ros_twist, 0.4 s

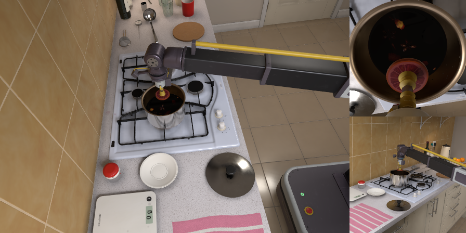R 946 -236 1070, 0 0 -100, 0 -100 0, 0. Camera 880 458 1810, 3 -61 -79, -99 7 -9

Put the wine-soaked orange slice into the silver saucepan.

twist: {linear: {x: 0.000, y: 0.001, z: -0.140}, angular: {x: 0.00, y: 0.00, z: 0.00}}
gripper: {position: 0.000}
